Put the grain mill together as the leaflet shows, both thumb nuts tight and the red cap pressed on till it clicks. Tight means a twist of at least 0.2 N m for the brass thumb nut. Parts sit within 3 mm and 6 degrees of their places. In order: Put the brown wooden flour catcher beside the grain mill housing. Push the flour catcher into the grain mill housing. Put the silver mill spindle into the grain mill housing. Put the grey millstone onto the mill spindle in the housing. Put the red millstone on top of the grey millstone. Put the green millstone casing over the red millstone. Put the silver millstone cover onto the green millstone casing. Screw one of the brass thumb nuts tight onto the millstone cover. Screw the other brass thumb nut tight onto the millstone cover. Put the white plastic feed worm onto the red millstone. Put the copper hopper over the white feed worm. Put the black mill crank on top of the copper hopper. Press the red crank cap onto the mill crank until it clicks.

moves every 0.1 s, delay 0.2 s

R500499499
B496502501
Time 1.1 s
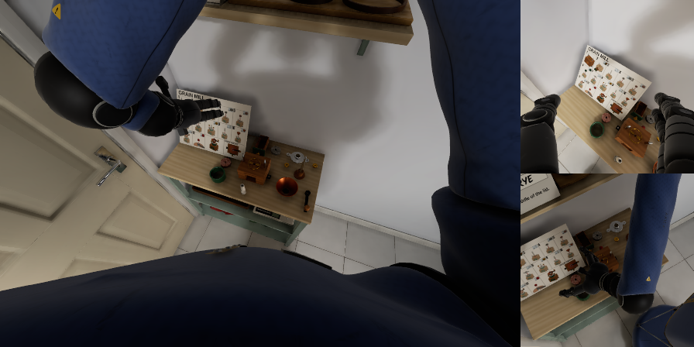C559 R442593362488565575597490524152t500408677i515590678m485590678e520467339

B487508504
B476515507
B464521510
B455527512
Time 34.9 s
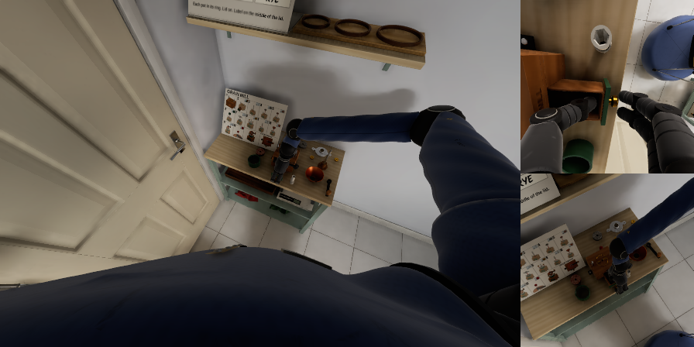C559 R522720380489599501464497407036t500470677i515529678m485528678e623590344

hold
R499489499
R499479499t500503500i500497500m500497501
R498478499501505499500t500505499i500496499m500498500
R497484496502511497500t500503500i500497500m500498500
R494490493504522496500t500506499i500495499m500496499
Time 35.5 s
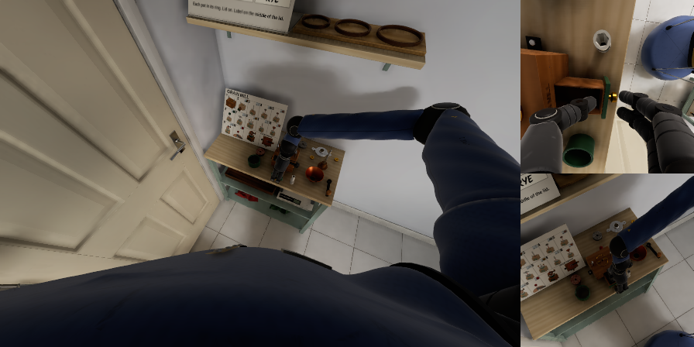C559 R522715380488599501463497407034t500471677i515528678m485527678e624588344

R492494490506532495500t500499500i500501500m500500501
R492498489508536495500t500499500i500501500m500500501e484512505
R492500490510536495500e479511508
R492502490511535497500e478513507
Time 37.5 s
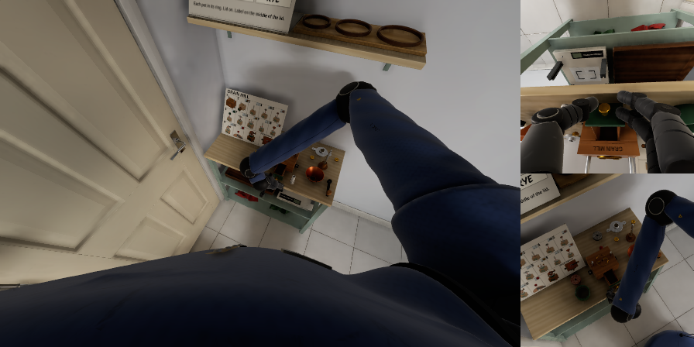C559 R518724374530583548415499553030t500473676i515526678m485526678e569584364

R510494523e519491499
R509496524m500501501e523497497
R508497521e521501496
R508498517
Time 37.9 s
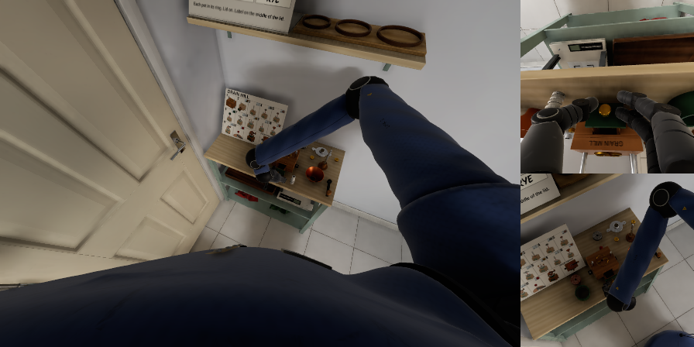C559 R521723383530583547415500553030t500473676i515526678m485525677e575581364

R505498512501499500500
R503499508
R501499504
hold
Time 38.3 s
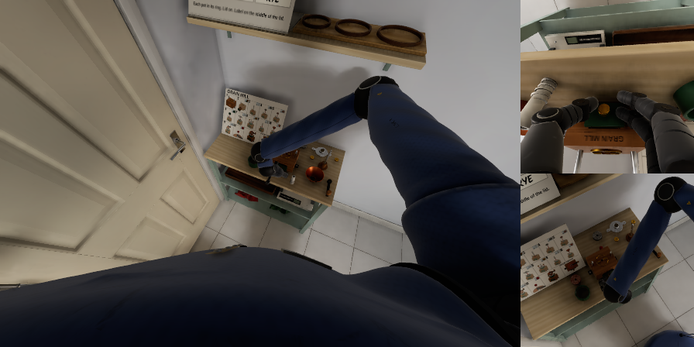C559 R524722390529583548415500553030t500473676i515526678m485526678e581580363

hold
R498492494
R495484486500500499500
R494475482499496497500
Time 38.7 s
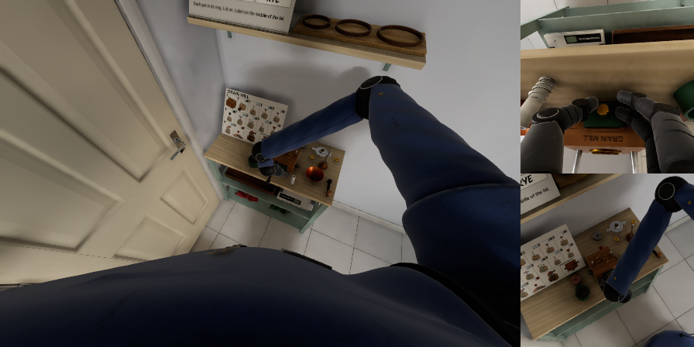C559 R525722391529583548415500552030t500473676i515526678m485525678e582580363

R497468483497492495500e496478505
R502459487495486491500e500465507
R507456492493482489500e503457506
R507463495494484490500e498456506
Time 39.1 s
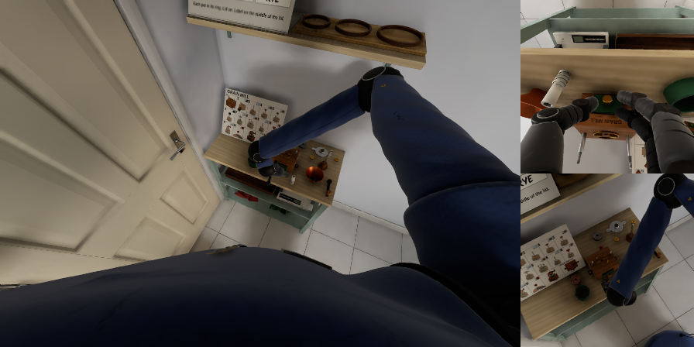C559 R523711384529583548411505545030t500473676i515526678m485526678e581574364

R505474497496489493500e491459506
R502486498498494496500e491475503
hold
R499499499499500499500
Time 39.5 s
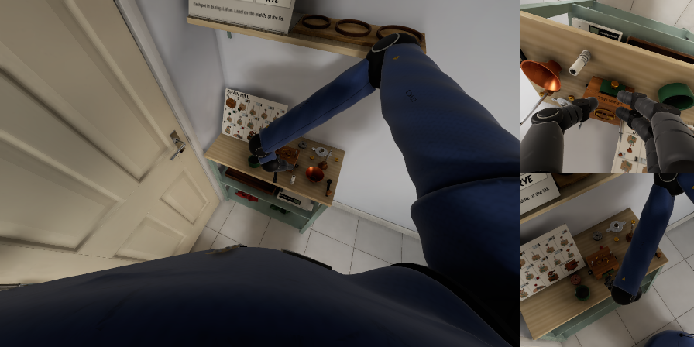C559 R526698383528583549405518525030t500473676i515526678m485526678e579557367

hold
hold
Rt500499501
Rt500490504i500509504m500509503
Rt500471507i500528506m500526505
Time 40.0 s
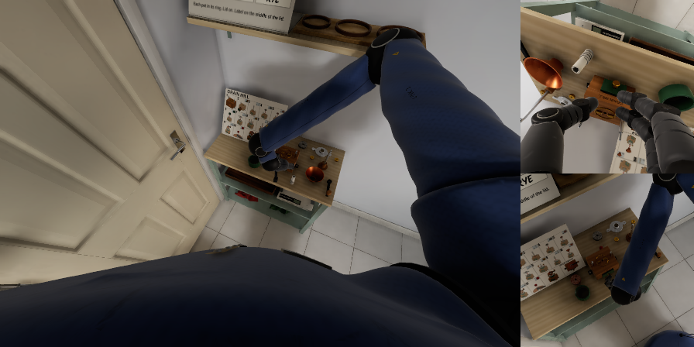C559 R526698382529583548405519524030t500473676i515526678m485526678e577554367

Rt500452504i500551503m500548503
Rt500449497i500552497m500550498
Rt500466494i500534495
Rt500482495i500518495m500521495
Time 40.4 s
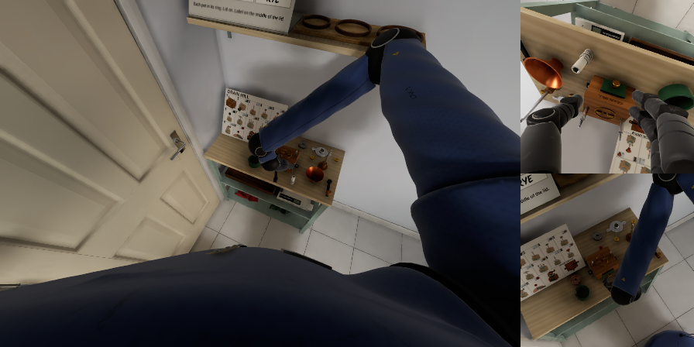C559 R526698382529583548405519524104t500436683i515563684m485561684e577554367

Rt500490497
Rt500494498
R499498499t500503499i500497499m500497499
R500496499501501500500t500513500i500489500m500489500
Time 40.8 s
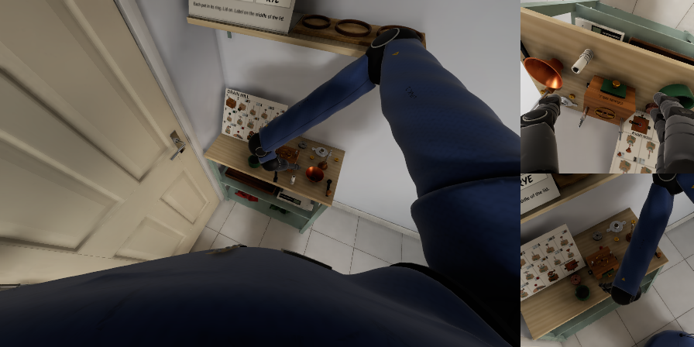C559 R526698382529583548405519524152t500408677i515589678m485589679e577554367

R501493499501502501500i500489500m500489500
R503492499503503503500t500511500i500489500m500490500
R505492500504504505500t500508499i500489499m500490499
R508493500506506507500t500506500i500489500m500490500
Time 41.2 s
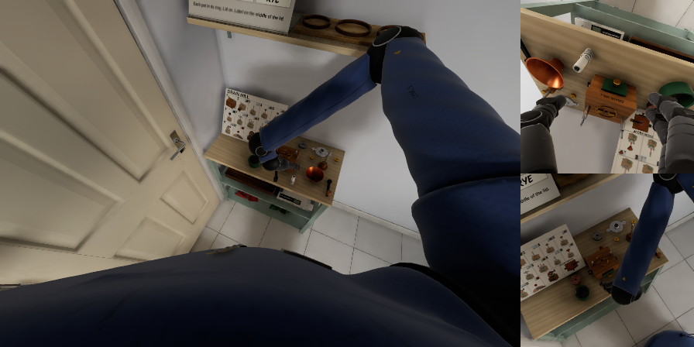C559 R527696383529583548405518526136t500419677i515578679m485579679e578554367

R510493501508508508500t500506500i500489500m500490500
R513495501509510510500t500506500i500488500m500489500
R514495501510511512500t500507500i500489500m500489500
R516496501510512514500t500508500i500488500m500489500e536504489
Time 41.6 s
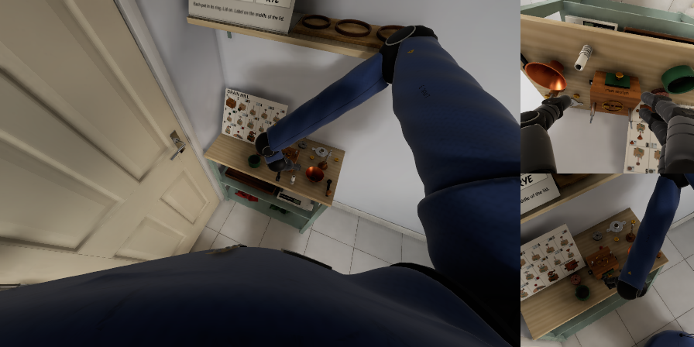C559 R531693383525581553407505536115t500428677i515565678m485566679e585553366

R517497501511512515500t500508500i500488500m500489500e537505487
R517497502511512515500t500509500i500488496m500489499e546513483
R516497501510512515500t500509500i500488490m500489494e561527475
R517498501510511516500t500509500i500487484m500488489
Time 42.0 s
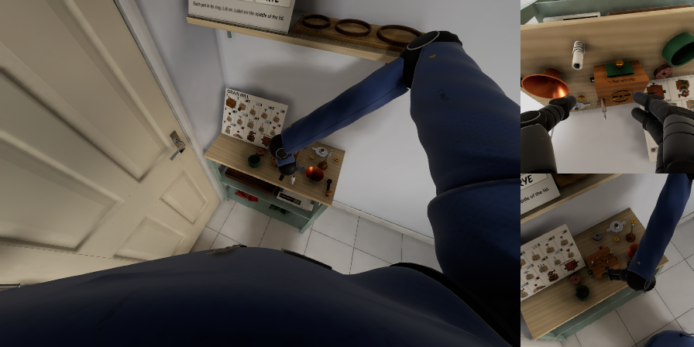C559 R538692385519577561416480551091t500438677i515550678m485553678e597554363

R518499501510511516500t500509499i500489486m500487483
R515499501510510515500t500510495i500490491m500489487e554507471
R512499500509508514500t500512489i500490497m500490493e547497472
R511499499508508514500t500512485i500494499m500490498e530478485
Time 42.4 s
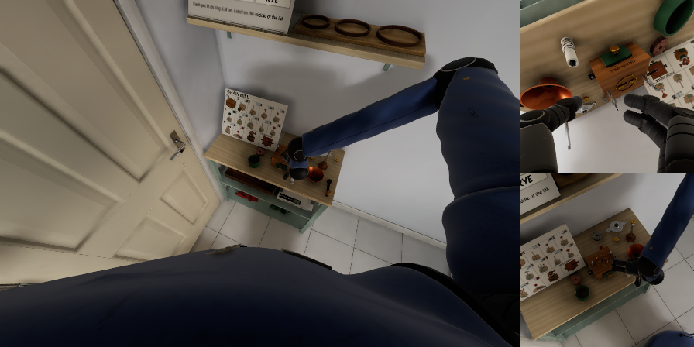C559 R545692386514572569434455560063t500449676i515533662m485535664e619563353

R511498500507507514500t500512487i500495500m500495500e506456501
R509497501507506514500t500510492i500496500m500495500e486445515
R507498501505505512500t500507497m500496500e493463508
R506498501504504510500t500506499e514491491
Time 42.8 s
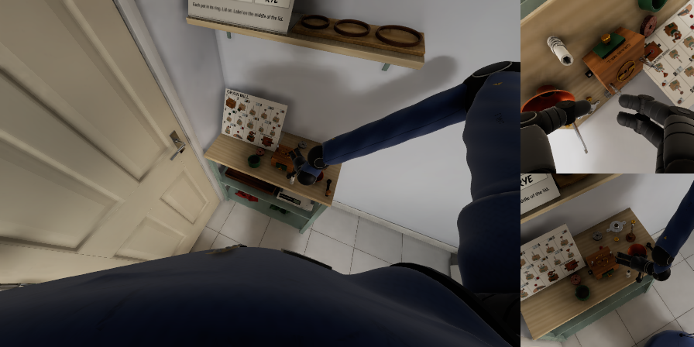C559 R550693387509566575452437561038t500465660i515525660m485526660e633561345

R507499500504503509500t500505500e528513478
R508498500504503509500t500503500m500501500e525519480
R508498501505504510500t500504499i500498499m500499499e518521483
R507499503506504512500t500501500i500499500m500499500e515522483
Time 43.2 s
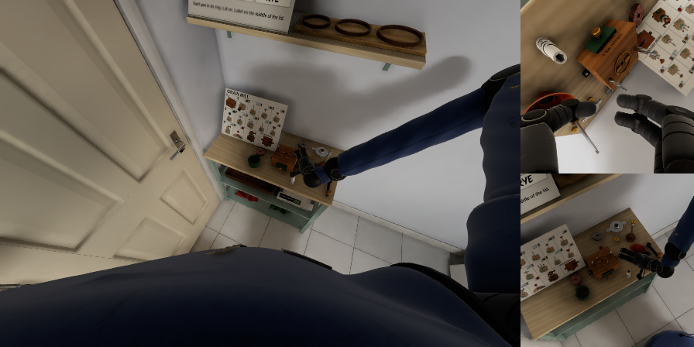C559 R555692387506563578466428561027t500473658i515523660m485522660e641559339

R510500503507505514500t500503499i500497499m500497499e513523484
R512499504508506516500t500500501i500500501m500500501e517528477
R514501503509507518500t500501501i500501501e525537465
R517500503509507519500e530543453
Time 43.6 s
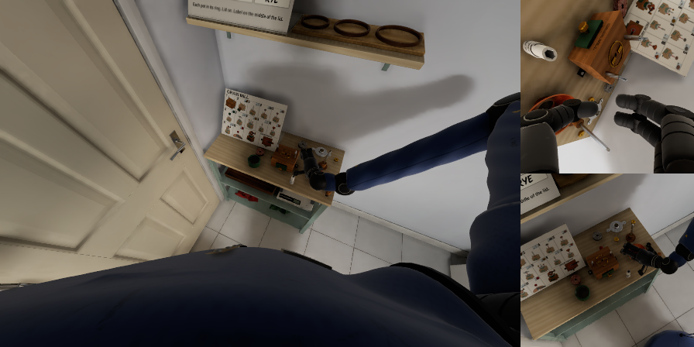C559 R559692388502558581485420558023t500475658i515521659m485521659e649569330

R518500503509507520500i500501500m500501500e530542448
R517500502509506520500e528538446
R516501502509506520500e525534447
R516501503508505520500e520531449
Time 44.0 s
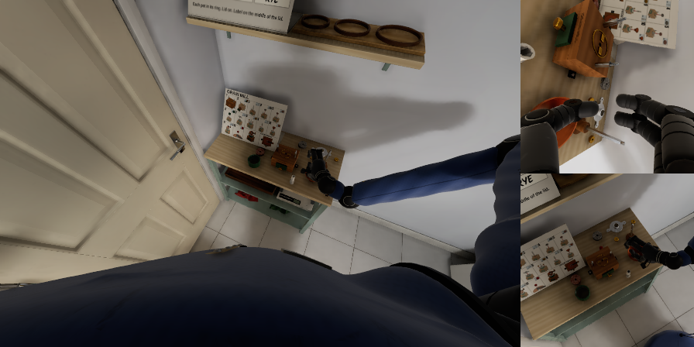C559 R566693390497550587514414549024t500476659i515522660m485522660e660584313

R515501503508505521500e518526452
R516501502507504521500e513518462
R516501502507504521500
R516501503506504521500
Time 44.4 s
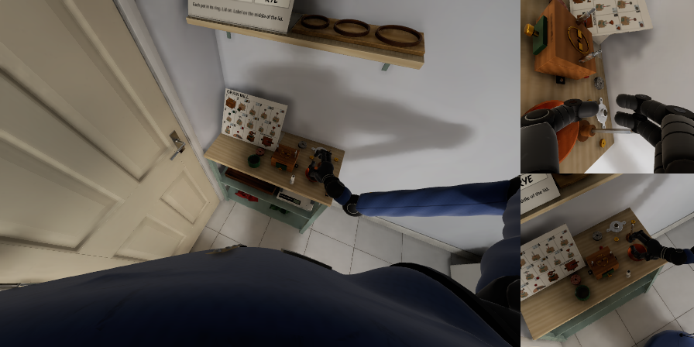C559 R573694392492540592543418539024t500476659i515522660m485523660e669597293

R515502502506503521500
R516501502506503521500e504504488
R517502502505503521500e502505490
R517501503505502521500e501506491
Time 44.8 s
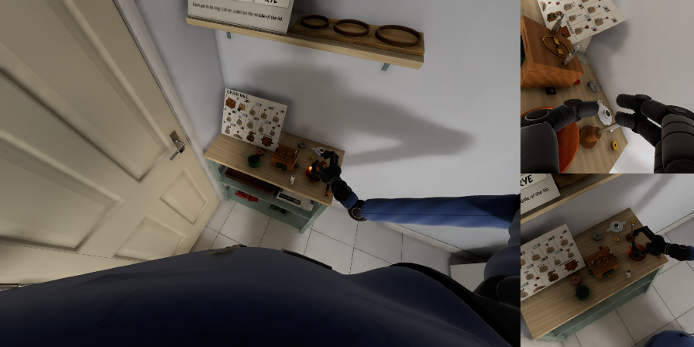C559 R580695393487529595568433530024t500476659i515522660m485523660e672601284

R517502502505502521500e500508491
R516503502505502521500e499509492
R516503502504501521500e498510493
R515503502504500521500e498511493
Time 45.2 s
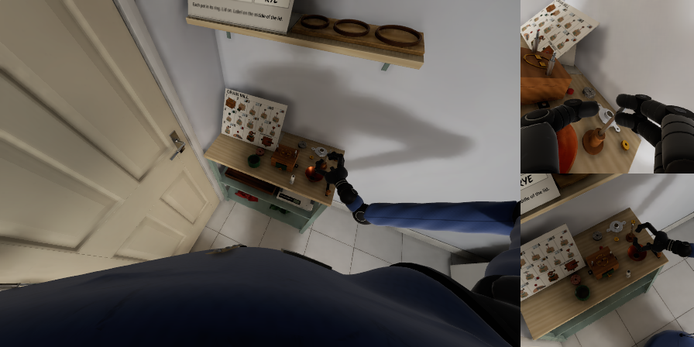C559 R588696395483518597587456523024t500476659i515522660m485523660e672603280

R515503502504500520500e497511494
R513504502503500517500e496511496
R511504502503500515500e495511498
R509504501503500512500
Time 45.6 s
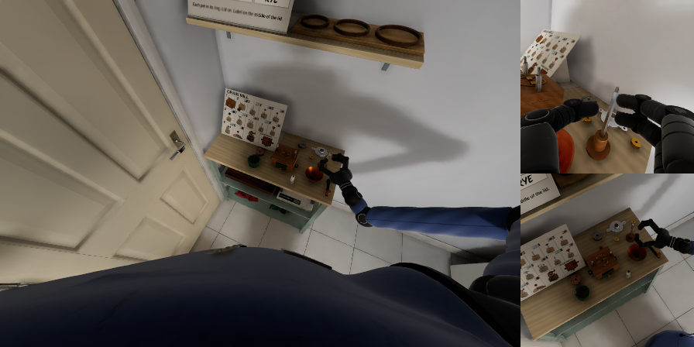C559 R595697396479508598596482522024t500476659i515522660m485523660e672607278

R507504500502500509500
R505504500501500506500
R502504499501500504500
hold
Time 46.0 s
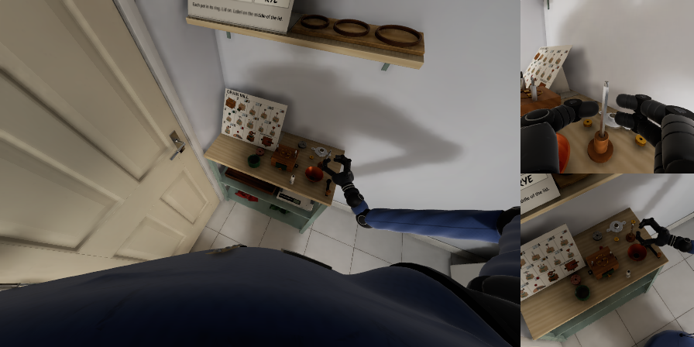C559 R599699397478501598598498522024t500476659i515522660m485523660e670611277

R499499500
hold
hold
hold
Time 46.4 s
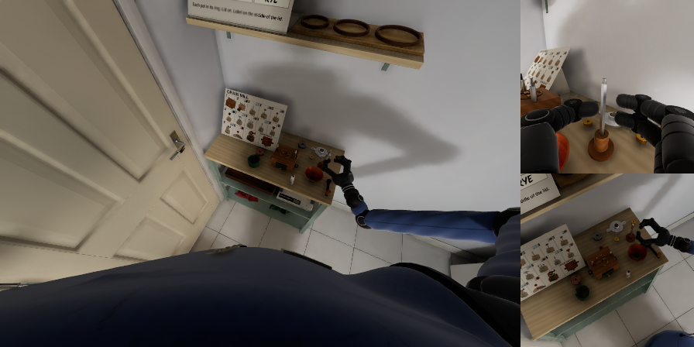C559 R599700397478500598598500522024t500476659i515522660m485523660e669613277

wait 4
R497498499498504500500
R495498499496509500500
R491498498495515500500e491512504
R488498498495520499500e483523508
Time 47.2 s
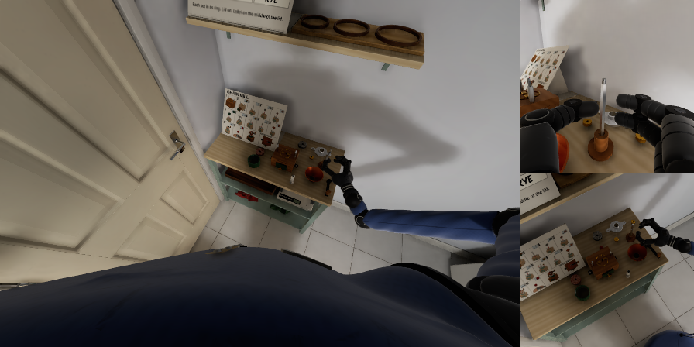C559 R599700397482502598598500518024t500476659i515522660m485523660e669613276

R486498498497524499500e472536510
R486499499499525499500e463546511
R490501499501521500500e463544508
R492501501503515500500e468542496
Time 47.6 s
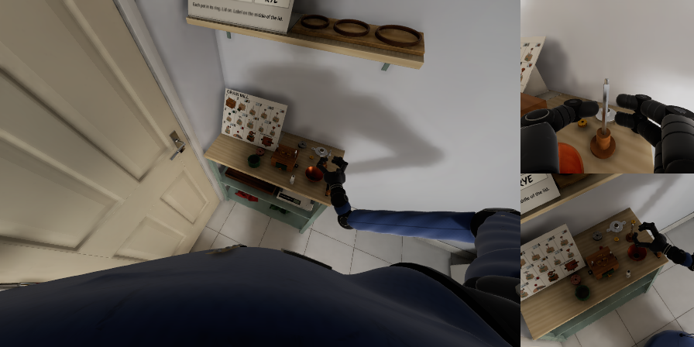C559 R595700397510507599599500490024t500476659i515522660m485523660e663621279

R495500502504512499500e470544480
R495499502504511499500e469547471
R500499505503510499500e471540475
R503499512503508499500t500502500i500498500m500498500e475529484
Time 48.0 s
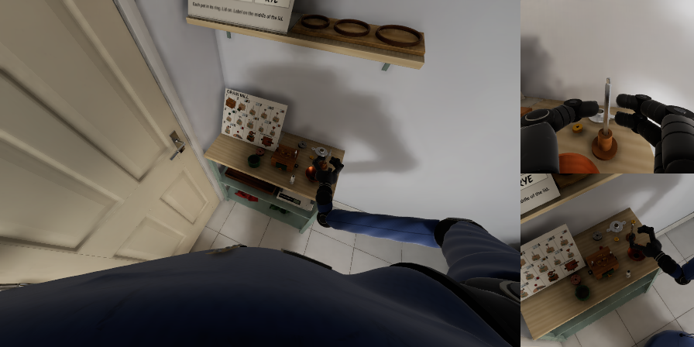C559 R594701398530504595595500470024t500476659i515522660m485523660e650639277

R505499517502505499500t500505500i500495500m500495500e481519490
R506499517t500505500e489512491
R505499511t500504500i500495500m500495500e495508491
Rt500503500i500495500m500495500e497506491
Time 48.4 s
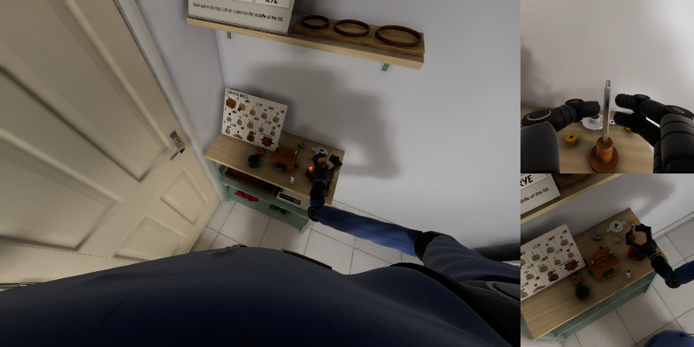C559 R595701403540501592592500460018t500479659i515520660m485520660e640652270

R499498499t500503500i500495500m500495500e498505491
Rt500504500i500495500m500495500e497506490
Rt500504500i500495500m500495500e496506490
Rt500504500i500495500m500495500e497505492
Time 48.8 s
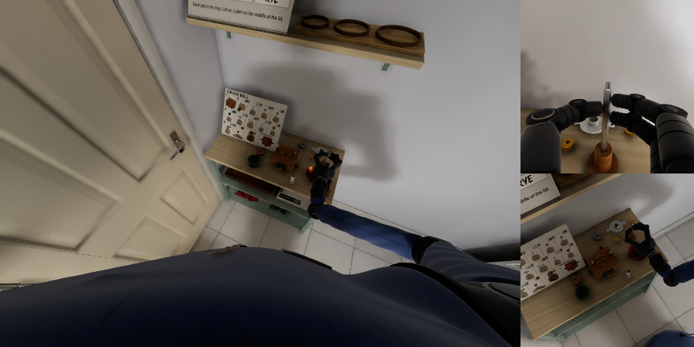C559 R596701405540501592592500460009t500483659i515514660m485514660e638654266

Rt500499499i500495500m500495500e497505492
R499498500t500501498i500499499m500499499e497505492
Rt500503497i500499498m500499498e497503494
R499498499t500506497i500499498m500498498
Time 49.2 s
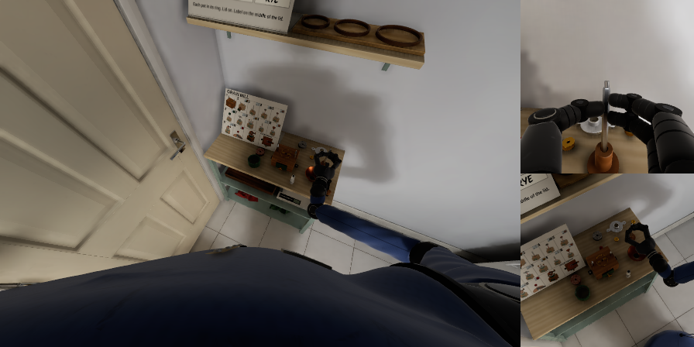C559 R596701405540501592592500460003t500484659i515509661m485510661e636657262

Ri500497498
hold
Ri500496498m500496498
R499495499
R499490499e500502494
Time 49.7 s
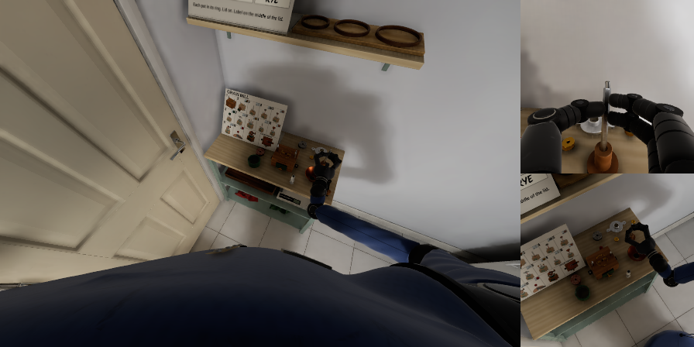C559 R596701406539501592592500461003t500485658i515511660m485511660e636658260

R499482499e499505486
R499474499e497507479
R499470499e500504483
R499472498e504499492
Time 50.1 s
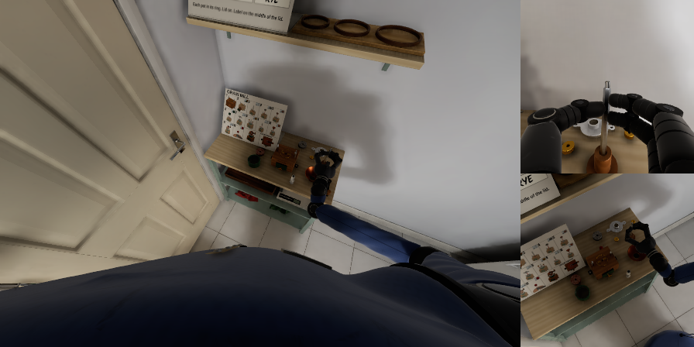C559 R596697405540501592592500460003t500485658i515511660m485510660e635659257

R499481499e506496499
hold
hold
hold
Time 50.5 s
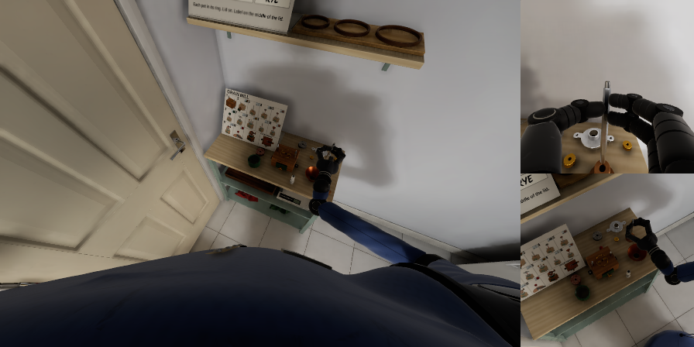C559 R596687406539501592592500461002t500485658i515511660m485510660e636659253

R491495497500498500500
R480492495499496500500
R466488492498492501500e506496498
R454485491498489501500e509493499
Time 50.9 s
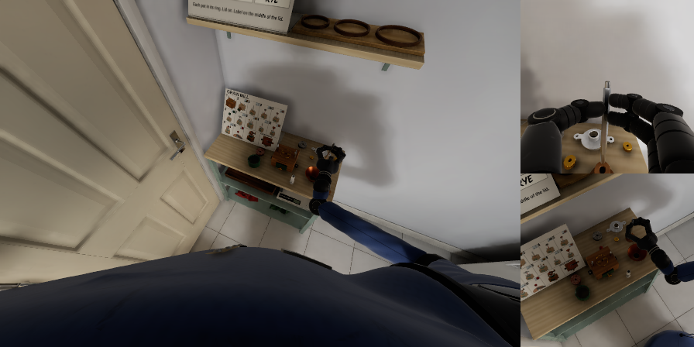C559 R595687405538501592592500462002t500485658i515511660m485510660e637659253

R445481489498486501500e510492500
R439480488499484500500e509493501
R436480489500483500500e507494503
R436480492501483500500e505495507
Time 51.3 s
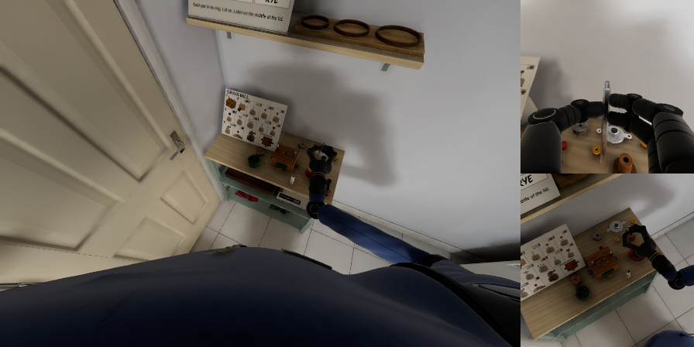C559 R578681402525505597597501475002t500485658i515511660m485510660e638658253

R437482499503483500500e502495514
R440485508504484500500e498496520
R452493522504487500500e495497526
R467499532503490500500e494497528
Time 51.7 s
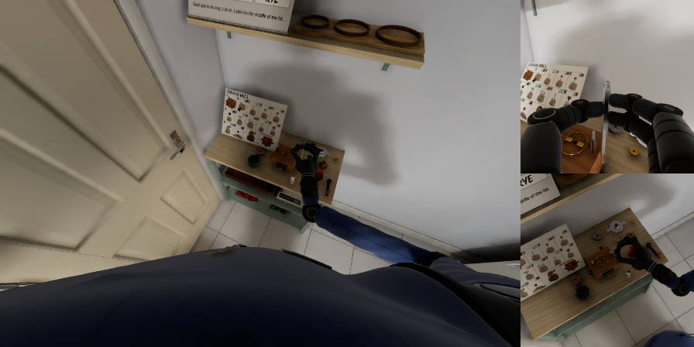C559 R551674399503504600600501497002t500485658i515510660m485510660e639657256

R482503532e495496524
R493506525501497500500e497496517
R497511513
R499515503
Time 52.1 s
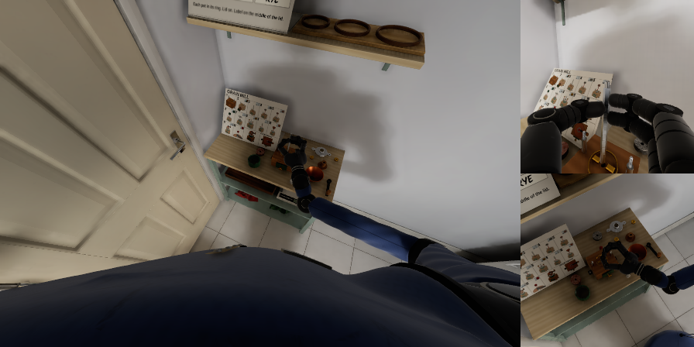C559 R536673410490499599599501510002t500485658i515510660m485510660e634657266

R500510499
hold
R499499500499499500500
hold
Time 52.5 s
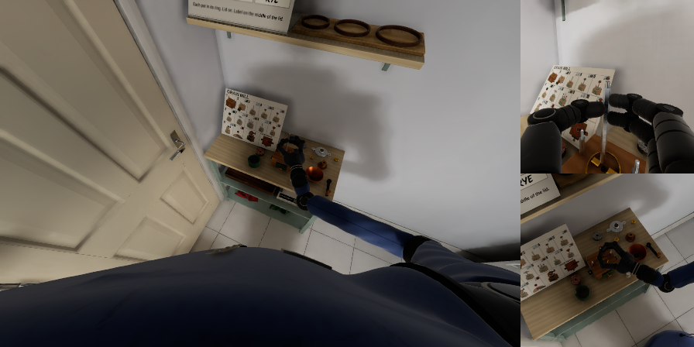C559 R536678414489499599599501511002t500485658i515510660m485510660e633658267

R499499499
hold
hold
R499499499500503500500
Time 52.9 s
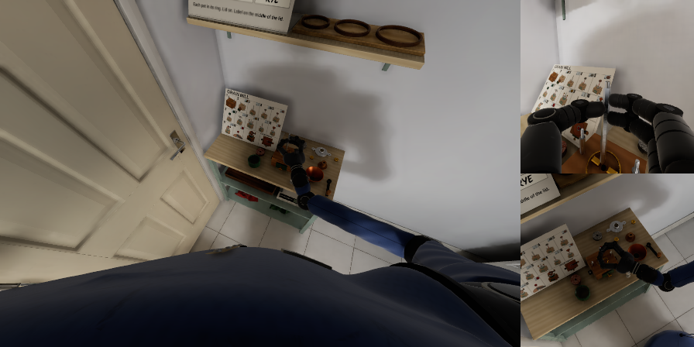C559 R536679414488499599599501512002t500485658i515510660m485510660e633658267

R499500499500505500500
R499501498500506500500
R500501498501505500500
R500503498
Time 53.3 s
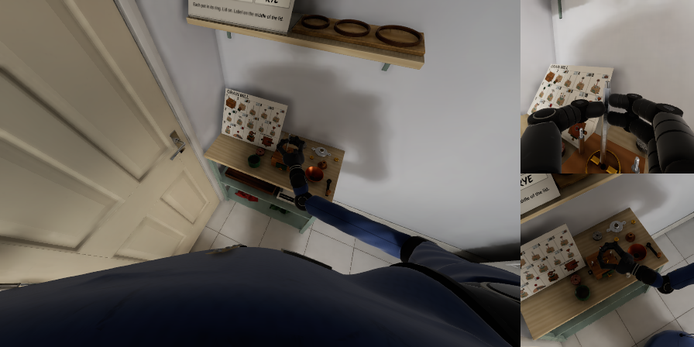C559 R536679414492499600600501508002t500485658i515510660m485510660e631660267

R499505499500502500500
R499507499
R499506499e499500502
R499503499
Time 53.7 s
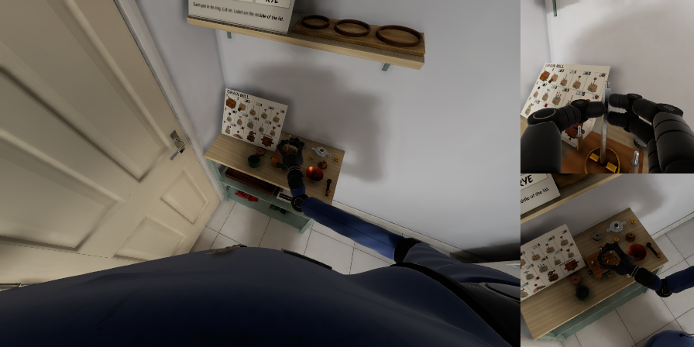C559 R537681414496499600600501504002t500485658i515510660m485510660e627662266

hold
hold
hold
R499502499
R499506499t500504498i500495497
